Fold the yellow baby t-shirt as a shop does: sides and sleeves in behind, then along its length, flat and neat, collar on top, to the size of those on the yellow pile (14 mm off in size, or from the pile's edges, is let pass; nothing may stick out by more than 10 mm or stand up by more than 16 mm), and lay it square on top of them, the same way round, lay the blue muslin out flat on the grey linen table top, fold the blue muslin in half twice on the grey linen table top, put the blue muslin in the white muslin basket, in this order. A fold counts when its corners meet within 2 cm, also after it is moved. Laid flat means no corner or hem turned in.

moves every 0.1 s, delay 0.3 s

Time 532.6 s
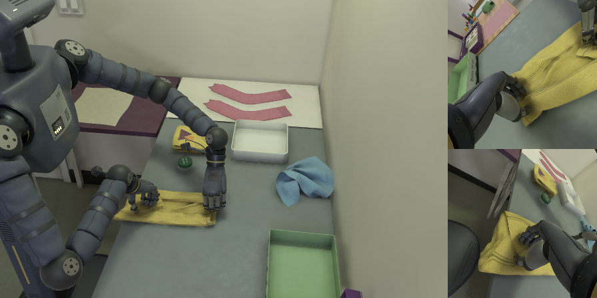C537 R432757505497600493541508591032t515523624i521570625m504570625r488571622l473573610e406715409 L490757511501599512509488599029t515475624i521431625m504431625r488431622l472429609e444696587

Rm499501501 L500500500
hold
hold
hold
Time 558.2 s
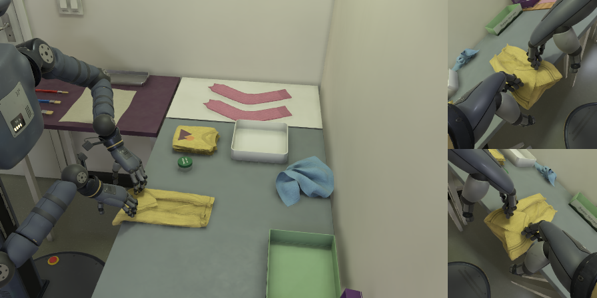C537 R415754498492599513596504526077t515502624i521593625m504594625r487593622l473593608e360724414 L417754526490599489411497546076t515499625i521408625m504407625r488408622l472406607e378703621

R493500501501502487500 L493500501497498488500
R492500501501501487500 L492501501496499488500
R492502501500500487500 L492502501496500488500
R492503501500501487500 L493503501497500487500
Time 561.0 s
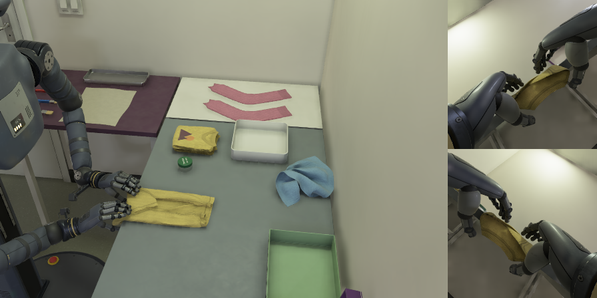C537 R418766499588545516542412520076t515501624i521592625m504593626r487593622l473593608e339730419 L421766524582545465463588529076t515499625i521408625m504407625r488407622l472406607e351720610

hold
hold
R500501500t500509500i500490500m500492500r500492500l500491501 L503503499t500492500i500508500m500508500r500508500l500508502
R501503500t500513500i500486500m500488500r500489500l500488501 L506505498t500489500i500512500m500512500r500512500l500511502
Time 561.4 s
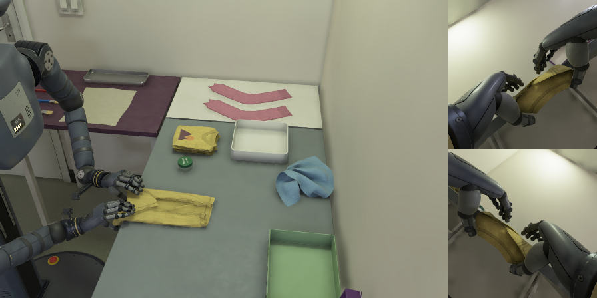C537 R421765499587546516542412521076t515501624i521592625m504593626r487593622l473593608e340730419 L423764524582546466463588529076t515499625i521408625m504407625r488407622l472406607e352720610

R501503500t500512500i500487500m500488500r500489500l500488501 L507504498499500500500t500489500i500511500m500512500r500512500l500511501
R500502499t500511500i500488500m500488500r500488500l500489500 L506503499t500490500i500512500m500512500r500512500l500511500
R497500500t500510500i500495500m500489500r500488500l500495500 L502501500t500490500i500511500m500511500r500511500l500510500
R495499501t500508500i500495500m500494500r500495500l500496500 L499500501t500491500i500505500m500506500r500505500l500504500
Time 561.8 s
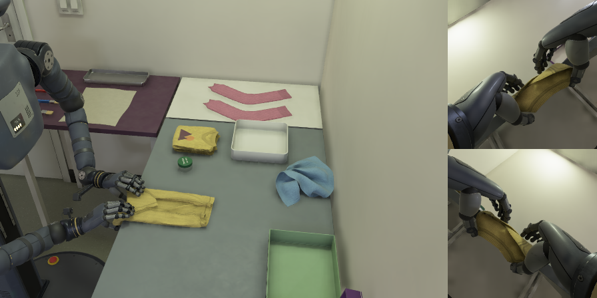C537 R421765499587546516542412521061t515509624i521584625m504586626r487586622l473584609e340730419 L425765523582546466463588530063t515493625i521415626m504414626r488414622l473413609e353721609

R493499501t500502500i500501500m500495500r500496500l500498500 L495500502t500497500i500499500m500506500r500504500l500503500
R492498501t500499500i500499500m500498499r500497500l500497500 L493500502t500497500m500505499
R491497501t500506499i500495500m500496499r500495500l500496500 L491499502t500496499i499506499m500504499r500504500l500504500
R491496501t501515497i500490499m500494498 L489498502t501488497i499511498m500506498r500504500l500504500
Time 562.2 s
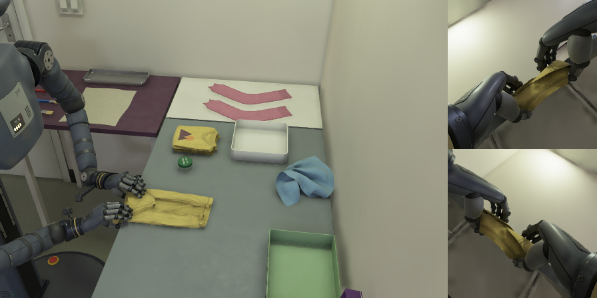C537 R420765499588545516542412520039t515521624i521577625m504574626r487573622l473575609e340730419 L426765523582545465464589528042t515481625i521423626m504424626r488427622l472425609e354721609

R492495501t502521495i500488498m500493498r500497500l500497500 L489497502t502481495i499515498m500508498
R494495500t501517496i500490498m500493499r500496500l500496500 L490496503t502482495i500513498m500507498r500503500l500503500
R495495500t500506499i500495499r500495500l500495500 L491495503m500506499r500503500l500503500
R496495500t499497501r500495500l500495500 L492495502t500498500m500504499r500505500l500504500
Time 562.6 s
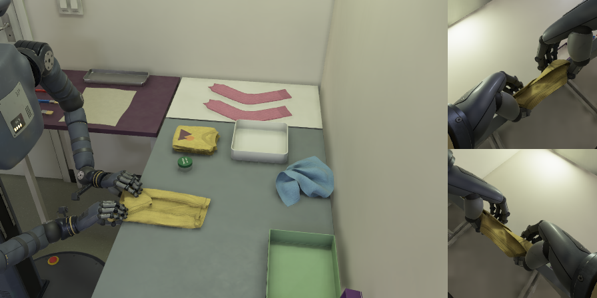C537 R416764499587546516542412521029t515527623i521572625m504570625r487569622l472571609e338729418 L422765524582545465463589529033t515475624i521426625m504427626r488430622l472429609e352720610

R497494500t499493503i500501501m500498501r500496500l500496500 L494494501t499505503i500503500m500502500l500504500
R498494499t499493502i500502501r500497500l500497500 L496494501t499507504i500500501m500501501r500504500l500504500
R501495499t500495502l500498500 L499494501t499507503l500503500
R504496500t500497501r500498499l500498500 L501494500m500502501r500503500l500503500
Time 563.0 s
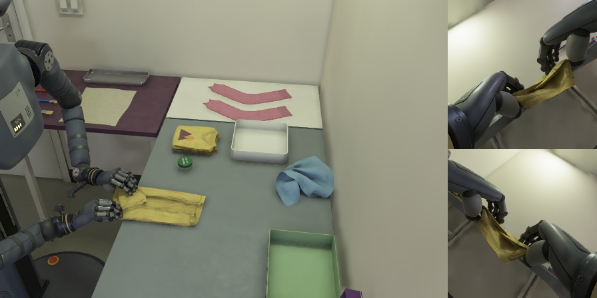C537 R414762499587546516542412521008t516540621i521563624m504563624r487564622l472566609e336729417 L419762525582545465463588529007t517458619i521437624m504435624r488435622l472433609e350719613

R505497500t500498501l500498500 L503496500r500503500l500503500
R504497499t500490501i500505501m500509500r500510500l501508500 L503497500t499511501i500493500m500494500r500492500l501492500
R502498499l500511500 Lt499510501i500493501r500492500l500489500
Rl501508500 Lm500494500r500492500l501492500
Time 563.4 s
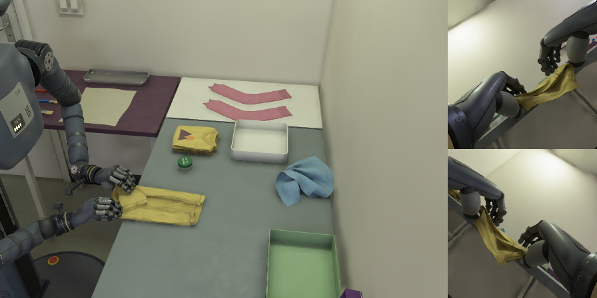C537 R414760499587546516542412521015t515533623i521565624m504562625r487561622l472562609e336728416 L418760525582545465463588529015t516466623i521437625m504436625r488439622l472437609e350717614

R500500500l500504500 Lr500496500l500496500
hold
hold
hold
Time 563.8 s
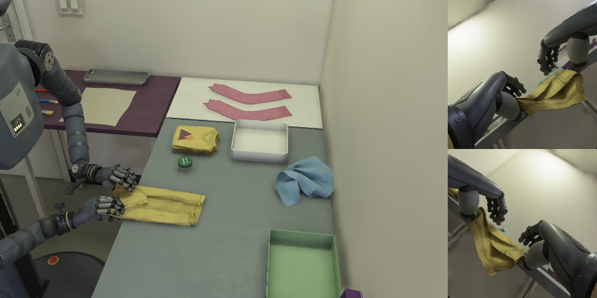C537 R415759499587546516542412521031t515524624i521570625m504570625r487570622l473571609e336728416 L419759525582545465463588529030t515476624i521430626m504431625r488432622l473429610e350717614

R499501500t500504500i500496500m500497500r500496500l500497500 L500501500t500496500i500505500m500503500r500504500l500503500
R499502500t500505500i500495500m500496500r500494500l500496500 L499502501t500494500i500506500m500505500r500506500l500504500
R499502500i500495500m500496500r500494500l500495500 L499502501i500507500l500505500
R499502500t500504500i500495500m500496500r500494500l500495500 L499501501t500495500i500507500m500505500r500506500l500505500
R499502500t500504500i500495500m500496500r500494500l500495500 L499501501t500496500i500507500m500505500r500506500l500506500
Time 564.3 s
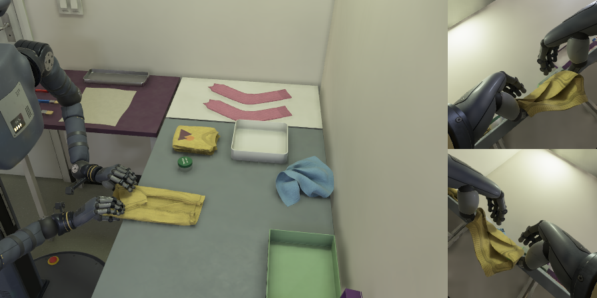C537 R415759499587546516542412521031t515524624i521569625m504570625r487570622l473572610e336728416 L419759525582545465463588529030t515476624i521431626m504431625r488430622l472428610e350717614

R499502500i500495500m500496500r500494500l500494500 L499501501t500496500i500507499m500505500r500506500l500506500
R499501500t499504500i500494500m500496500r500494500l500494500 L499501501t500496500i500507499m500505500r500506500l500506500
R498501500t499504500i500494500m500496500r500494500l500494500 L498501501t500496500i500506500m500505500r500506500l500506500
Rt500504500i500494500m500496500r500494500l500494500 Lt500495500m500505500r500506500l500506500
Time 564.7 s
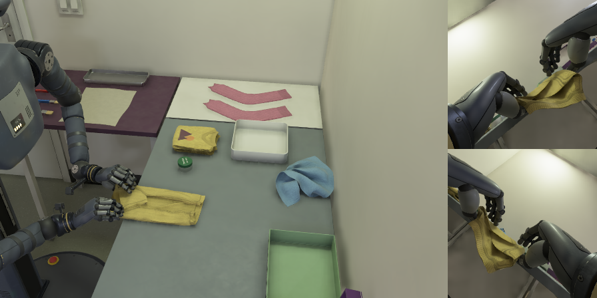C537 R415760499587546516542412520019t516530624i521562626m504565625r487562622l472565610e336728416 L418760525582545465463589529016t515469624i521440626m504437625r488438622l472435610e350717614

Rt500504500i500494500m500496500r500494499l500494500 L499501501t500495500i500505500m500505500r500506499l500506500
Rt500504500i500494499m500495500r500494499l500494500 L500500501t500494500i500507499m500505500r500506499l500506499
R500499500t500505500i500493499m500495500r500495500l500494500 Lt500493500i500507498m500506500r500506500l500506499
Rt500505500m500495500l500495499 Lt500494499m500506499l501505500
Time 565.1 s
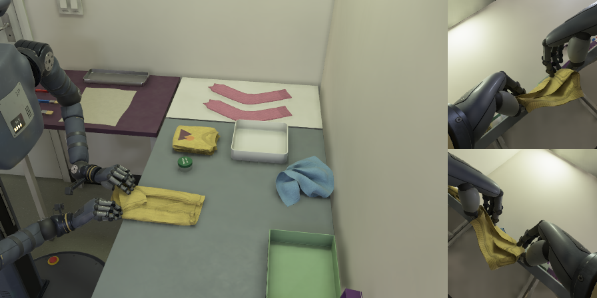C537 R414760499587546516542412521008t515534624i521555626m504560625r487554622l472558610e336728416 L418760526582545465463589529005t515465625i521446626m504443625r488446622l472442610e350717614

Rt500507500m500495500 Lt500496498i500503499m500507499r500502500
Rt500503499m500494499 Lt501488497i499506498m501503498
Rm500494499 Lt501482495i499509497m501504497
Rt500507498i499497499m500498499 L500500500t502477493i499511496m501505497
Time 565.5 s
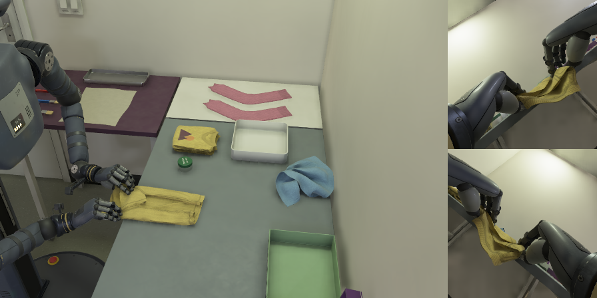C537 R414760499587546516542412521002t515536625i521552626m504555626r487548622l472550610e336728416 L418760526582545465463588529002t515465626i522448626m503447627r488452622l472450609e350717614

Rt501514496i499495498m500498498
Rt501519495i499492497m501497498
R500498499t502521493i499490496m501495497 L500499500501500501500
R500497500500500501500 L500497500
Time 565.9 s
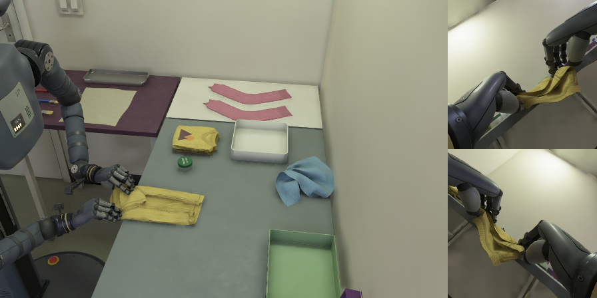C537 R414760499587546516542412521001t515535625i521551626m504551626r487547622l472549609e336728416 L418760526582545465463589529001t515463626i522448626m504447626r488453622l473451610e350717614

R500495500500500502500 L500494500501501502500
R500493500500500503500 L501492500501501503500
R501491500500500504500 L502491499501500504500
R503488499500500505500 L502489499501499505500
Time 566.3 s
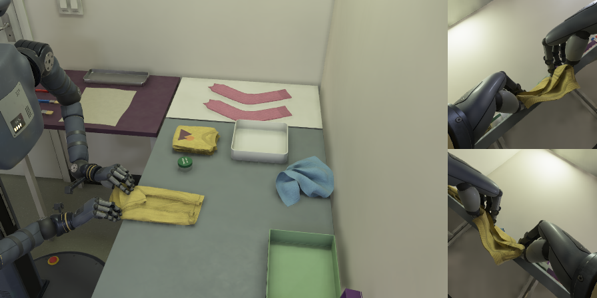C537 R414759499587546517543412521000t515538625i521552626m504553626r487547622l472549609e335728416 L418760526582546466463588530001t516463626i523448626m504447627r488453622l473451610e349716615

R504486499500500506500 L503487500501499506500
R504486499500500507500 L504485499501500507500
R505485499500501507500 L506484499502500507500
R506484500500500508500 L507484499502500507500
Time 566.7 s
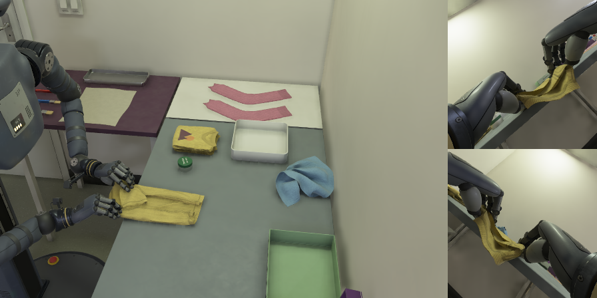C537 R415756499584551516548415521000t515538625i521552626m504553626r487547622l472549609e334727414 L418756526579552466457585531001t516463626i523448626m504448626r488453622l473451610e349714618

R508484499500500508500 L508485499501500508500
R510485498500500508500 L509485499501500508500
R511486499501500509500 L511485498502500509500
R512485498501500511500 L512486498502500510500
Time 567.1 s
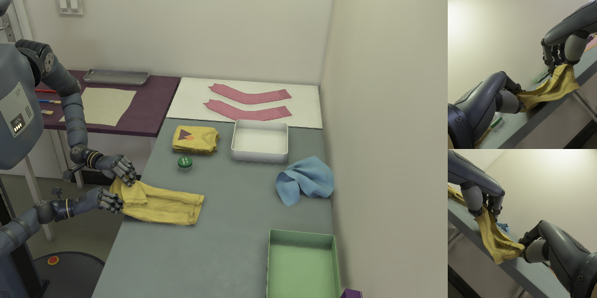C537 R417749499578561516558421521000t515538625i521552626m504553626r487547622l472549609e332726413 L420749525572561468448579533001t516463626i523448626m504448626r488453622l473451610e349711621

R513486498501500513500 L513487498502500513500
R514488498501500515500 L515487498503500515500
R515489498501500516500 L515488498503500516500i497512496
R516490498501500516500 L515491497503500516500
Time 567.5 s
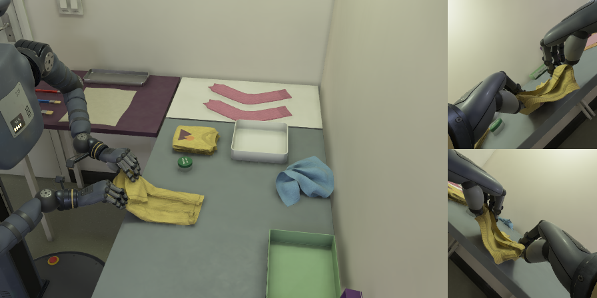C537 R421743498568571517568430520000t515538625i521552626m504553626r487547622l472549609e335726412 L425743525563571469438570535001t516463626i523448626m504448626r488453622l473451610e352710622

R516491498501500516500 L516492497503500516500
R517492498501500517500e538494501 L517492497502500517500
R517493498501500517500 L517494498502500517500
R518495497501499516500 L518495498503501516500
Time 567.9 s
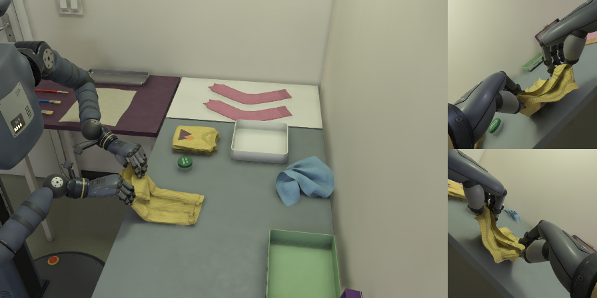C537 R427739497550585518583447519000t515538625i521552626m504553626r487547622l472549609e346726413 L431739524545585473423552537001t515464626i521449626m504448626r488453622l473451610e364707623

R518496497501499516500 L518496497503501516500i500511496
R518496498501500516500 L518497497502500516500
R518497498501500515500 L518498497502500515500
R518499498501499514500 L518499497502501514500
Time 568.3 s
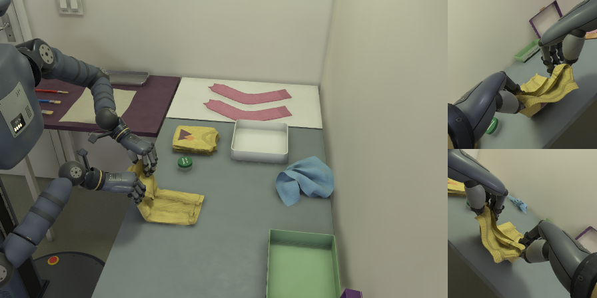C537 R434736496527594519593469519000t515538625i521552626m504553626r487547622l472549609e362723414 L438736523523594476413531539001t514464626i520449626m504448626r488453622l473451610e380703621

R518501497501499512500 L517500497502501513500
R517502497501499511500 L516501497502500511500e521493489
R514502498501500510500 L514502497502500509500
R512502498500500508500 L512502498501500508500
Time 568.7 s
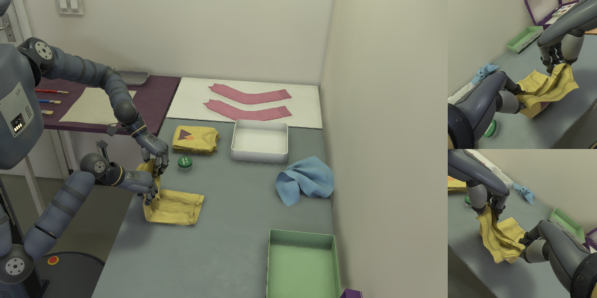C537 R441735495505598520598491520000t515538625i521552626m504553626r487547622l472549609e374719417 L445735522500598479409509541001t515464626i522449626m504448626r488453622l473451610e392699617

R509501499500500506500 L510502499501500507500
R507501499501500505500 L508502499501500505500
R505502499500500504500 L505502499500500504500
R504501499500500502500 L503501499500500502500
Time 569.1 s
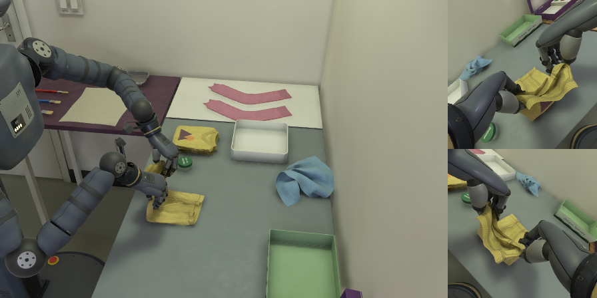C537 R447736494490597521598506520000t515538625i521552626m504553626r487547622l472549609e381716419 L451736521485597482409494541001t515464626i522449626m504448626r488453622l473451610e399697612

R502500500500500501500 L502500500
hold
hold
hold
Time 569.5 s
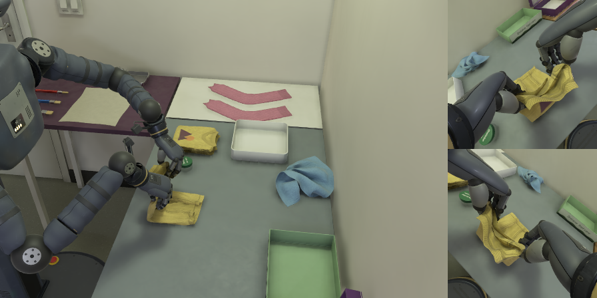C537 R450737494484596522597512521000t515538625i521552626m504553626r487547622l472549609e384715421 L454737520479596482410488541001t515464626i522449626m504448626r488453622l473451610e402697609

L500500500500500501500
hold
hold
hold
hold
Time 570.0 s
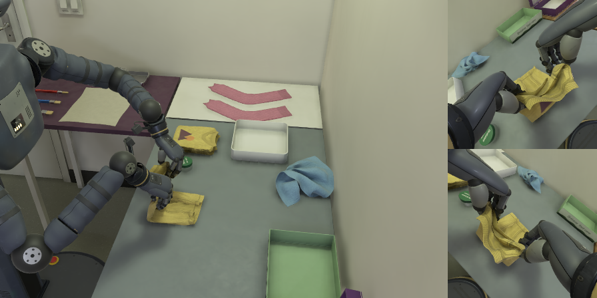C537 R450737494483596522597512521000t515538625i521552626m504553626r487547622l472549609e384715421 L454737521479596482410488541001t515464626i522449626m504448626r488453622l473451610e402696609

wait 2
R503503499500499503500 L503502500501501503500
R507506499501499506500 L507504500501501506500
R513508499501499510500 L513507499501501510500
R517510498501499513500 L517509498502501512500
R518511497501499514500 L518511497502501514500
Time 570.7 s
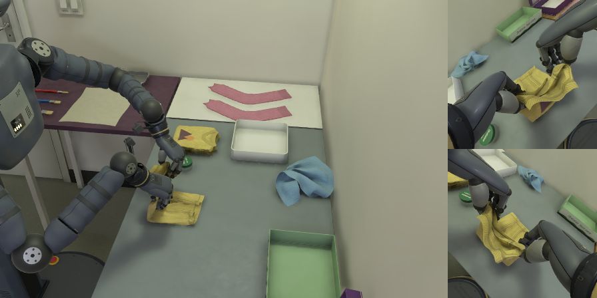C537 R450737494482596522597514521000t515538625i521552626m504553626r487547622l472549609e385715421 L454737521477596483410486541001t515464626i522449626m504448626r488453622l473451610e403696609

R517513497501500514500 L517513497502501514500
R516514498501499514500 L515515498502501514500
R514515498501499514500 L513516498502501514500
R512516498501499513500 L513516498502500514500
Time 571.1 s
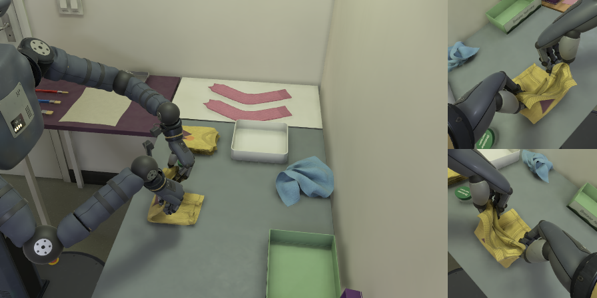C537 R456742493464591523592531523000t515538625i521552626m504553626r487547622l472549609e391711426 L460741520460590485415469542001t515464626i522449626m504448626r488453622l473451610e409696601

R510517498501499513500 L511516499502500513500
R508513499501500510500m500495498 L507513499502501509500
R505508499501500506500 L504509499502501506500t502477492
R501504499500500503500 L502504500501500503500
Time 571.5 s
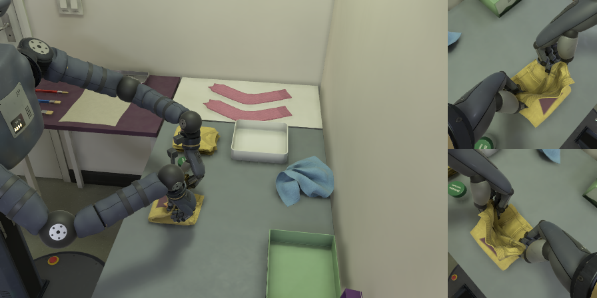C537 R462748493445580524583550525000t515538625i521552626m504553626r487547622l472549609e399706434 L466748519440579488425450542001t515464626i522449626m504448626r488453622l473451610e416695588

L500501500
hold
R500500500
hold
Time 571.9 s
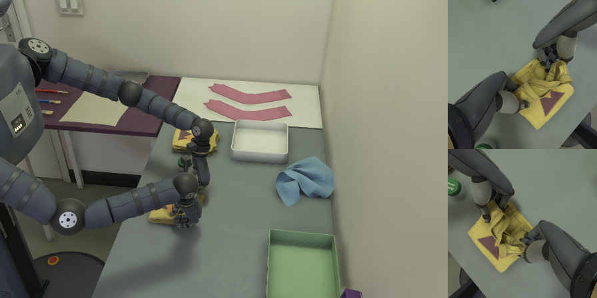C537 R464752492436573524577559526000t515538625i521552626m504553626r487547622l472549609e403703440 L468752519432573490431441542001t515464626i522449626m504448626r488453622l473451610e419695580

hold
hold
hold
hold
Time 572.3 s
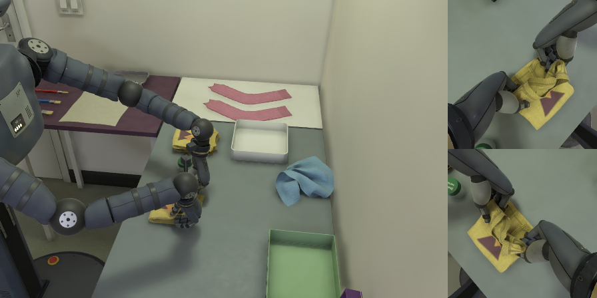C537 R464752492436573524577559526000t515538625i521552626m504553626r487547622l472549609e403703440 L468752519432573490431441541001t515464626i522449626m504448626r488453622l473451610e419695581

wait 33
R499499499t501517494i499491497m500496498r500501500l500501501 L499499501t502479493i498509496m500504497r500499500l499499500
R499498499t501507497i500499499m500503499r500508500l499507501 L498498502t501490496i499500499m500497499r499492501l499495500
R500497499t500495499i500510500m500510500r500513501l500515501 L499498502500500499500t500503498i500489501m500489500r500486501l498486501
R502497499500500499500t500489499i500513499m500513499r500514500l500516500 L501498501t501508498i500485500m500488499r500485500l500485500
R503498498t500487500i499515500m500510500r501509499l501510500 L503498501500500499500t501510499i500484500m500488500r501491499l500489500
R502498498500500498500t500492500i500507499r500508499l501507499 L503498501499500498500t500507500i500491499m500494500r500493499l501494499
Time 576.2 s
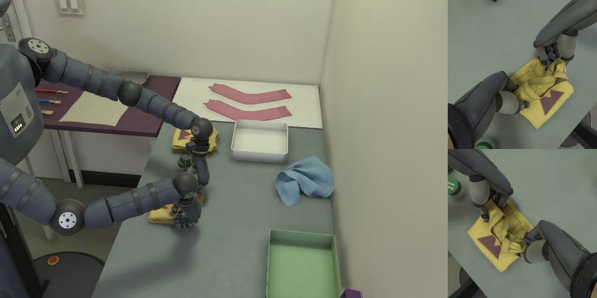C537 R463751492436573524577559526001t515538625i521554626m504555625r487552622l471553610e403703439 L467751519432573490430441541002t514465626i521449626m504446625r487448622l472448609e419695581

R503498499500500498500t500498500 L503498501i500497499l501495499
R503498499499500498500i500499500 L503498501500500498500i500501499
R505499499499500497500i500499500 L505499500500500498500l500498500
R506500499500500497500 L506500500500500498500t500499500
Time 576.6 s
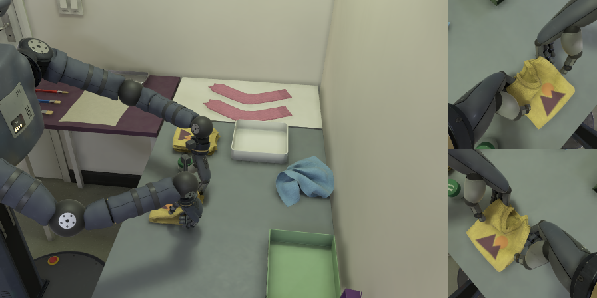C537 R465751491438575524578557526025t515527624i521567625m504566625r488565621l472567609e403703439 L468751520434575490429443542025t515473624i521433626m504433625r488435621l472434609e419695582

R507500499500500498500 L507500499500500497500
R507500499500500498500 L507500499
R506500499500500498500 L506500499499500498500
R505500500500500498500 L505501499499500498500
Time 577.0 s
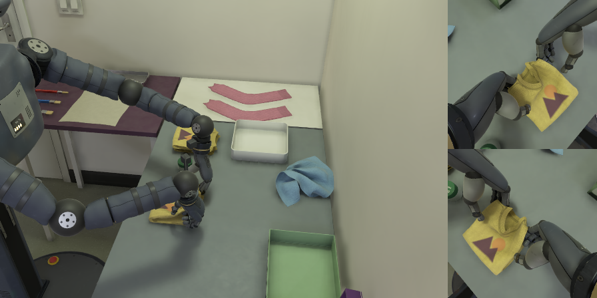C537 R467750491441577524580554525024t515527624i521566625m504566625r487567621l472569609e404702438 L471750520437577490427445542024t515473624i521433625m504434625r487434621l472431609e419694582

R503500500 L503501499500500498500
hold
hold
R500500500
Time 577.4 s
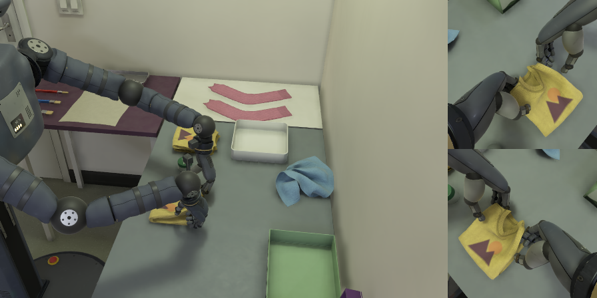C537 R470750491443579524582552525024t515527624i521566625m504567625r487567621l472569609e405701439 L473751520439578489426448542024t515472624i521433625m504434625r487434621l472431609e419694581

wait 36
R502500499500500498500 L503500500
R504499498499501497500 L505500500500500499500
R505499497499501497500 L506500499500500497500
R506499497500500496500 L507500499500499495500
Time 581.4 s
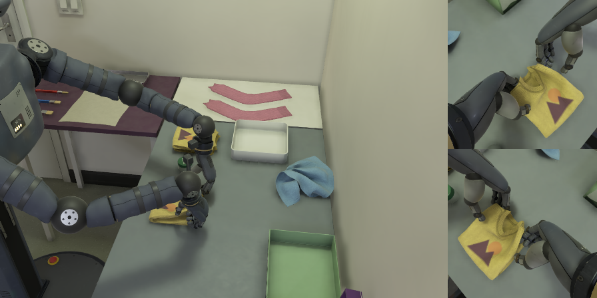C537 R470751490443579524582552525024t515527624i521566625m504566625r487567621l472569609e405701439 L474751519440579489425449542024t515472624i521433625m504434625r487434621l472431609e419694581

R506500497500499496500 L509500500499500495500
R507500496499500496500 L510500500499500496500
R507500495499500495500 L510500500500500496500
R507500495500500495500 L510500500500500495500
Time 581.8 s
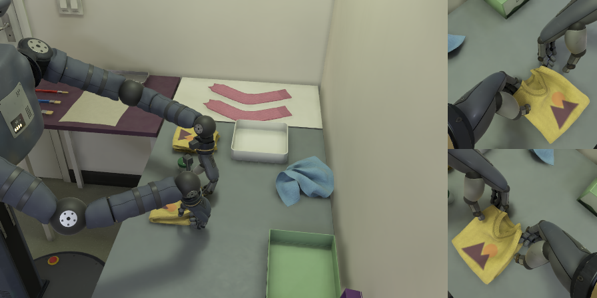C537 R473750489448582523585547525024t515527624i521566625m504567625r487567621l472569609e405701439 L477751519444582489423453542024t515472624i521433625m504434625r487434621l472431609e420693580

R507501494500500495500 L509500500499500495500
R507500493499500495500 L509499500499500495500
R506499494499500495500 L509498500499500495500
R506497494499500494500 L509497501499500494500
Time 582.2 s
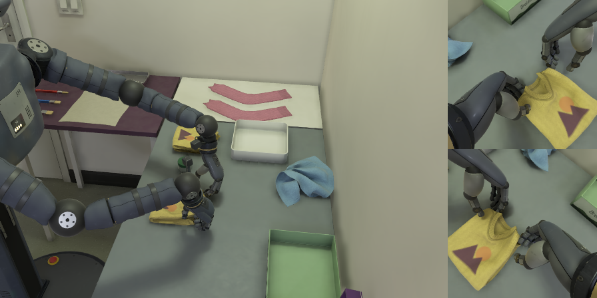C537 R476751487454586523588541524024t515527624i521566625m504567625r487567621l472569609e404701437 L482751519449585488420458542024t515472624i521433625m504434625r487434621l472431609e420693579

R505494494500500493500e497500489 L507495502500500493500e499497509
R504492495500500493500 L505492502500500493500
R503490496499500493500 L504489503499500493500
R502489497499500494500 L503488503499500493500
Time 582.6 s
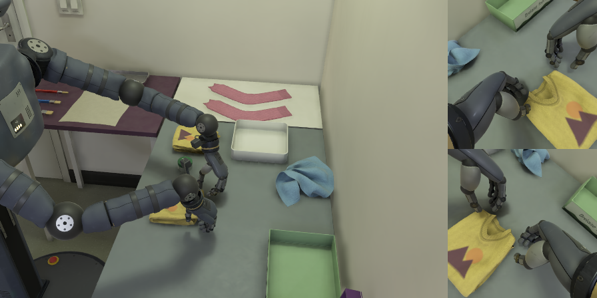C537 R480750484461590521591534524024t515527624i521566625m504567625r487567621l472569609e403702435 L486750519457589487417466543024t515472624i521433625m504434625r487434621l472431609e420693580

R501488499499500495500 L501489504499500494500
R499489499500500495500 L500490502499500496500
R499494499500500497500 L500494501
L500497500500500499500
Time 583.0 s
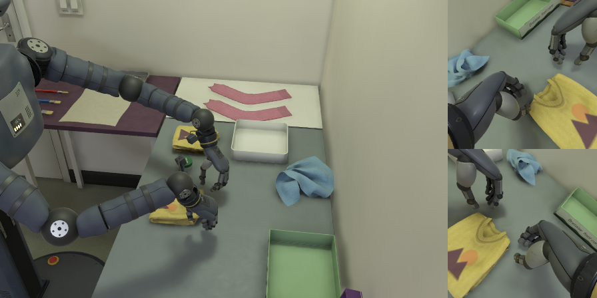C537 R481746483470593521594525524024t515527624i521566625m504567625r487567621l472569609e402702431 L488746521467593487413475543024t515472624i521433625m504434625r487434621l472431609e419692585

hold
hold
R496499502t500495500i500505500m500504500r500504500l500504500 L496500500t500505500i500496500m500496500r500495500l500495500
R492498504500500499500t500487500i500513500m500513500r500512500l500511500 L491499500500500499500t500513500i500487500m500487500r500488500l500487500
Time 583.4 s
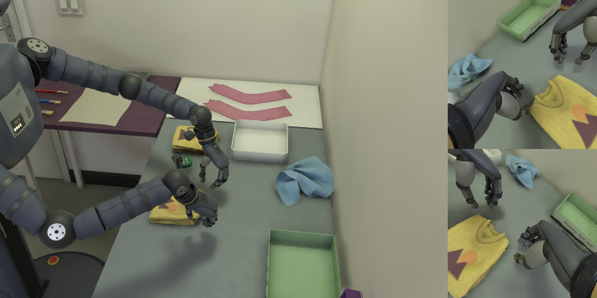C537 R481744482474594520595521523024t515527624i521566625m504567625r487567621l472569609e401702429 L488744521470594486413478543024t515472624i521433625m504434625r487434621l472431609e418692587

R487498505499500498500t500485500i500515500m500515500r500513500l501513500 L485498501500500498500t500515500i500485500m500485500r500485500l501488500
R483498507499500497500r500511500 L481497502500501497500r500489500
R478498510500499497500l500505500 L476498502500501497500l500495500
R475498512499499497500l499503500 L472498502500500496500
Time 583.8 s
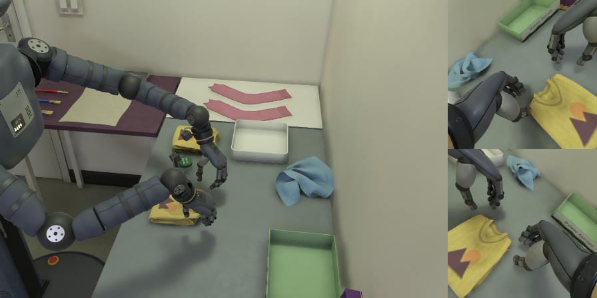C537 R479743483475595520595520524040t515519624i521575625m504575625r487575621l472577609e400703428 L486743521471595486412479543040t515480624i521425625m504425625r487425622l472422609e417692589

R473499511499499496500 L469499502500501496500t500501500
R473499512499499496500 L469499502499501496500
R473500512499499497500 L470499501499501496500e486501520
R474500511500499497500 L471500501500501497500
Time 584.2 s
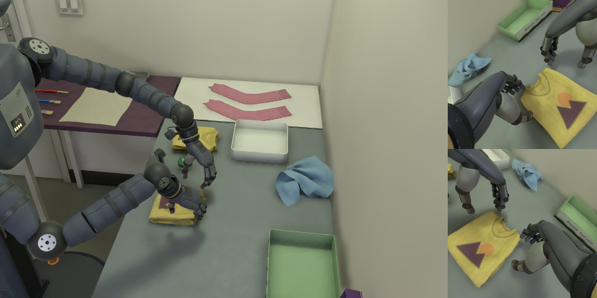C537 R469742488480596518596516524055t515512624i521582625m504582625r487582621l472584609e394708425 L475743522476596486412484544055t515488624i521418625m504418625r487417622l472415609e412695598

R473503511500500497500 L470503502500500498500
R472506512500500498500 L468506501500500499500
R474508511500500499500 L469508501500500499500
R477510509500500499500 L474510502500500499500
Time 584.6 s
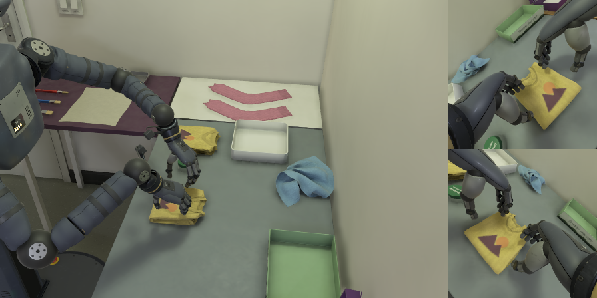C537 R458742493485597518596510525056t515511624i521582625m504582625r487583621l472585609e388713422 L462743523482597486411490545056t515489624i521418625m504418625r487417622l472415609e405696607

R484513506 L482512501500500499500
R491513503 L490514500
R495514501 L495514500
R498514500 L498514500
